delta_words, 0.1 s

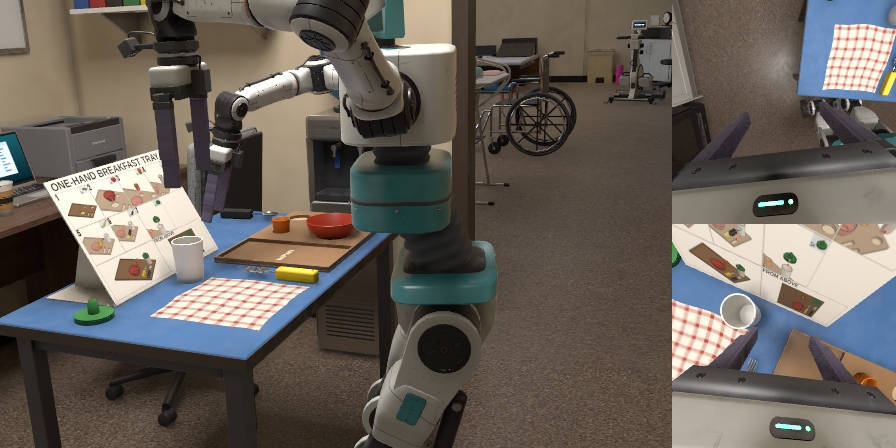R -314 433 1750, -25 97 3, 12 0 99, 95. L -244 223 1174, 0 100 0, 17 0 99, 128. Base. Camera 1331, -1 26 96, 100 4 0

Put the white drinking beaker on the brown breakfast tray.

R left 25 up 8 near 45 tipright 1 open 2 L up 1 tipaway 0 B500500500
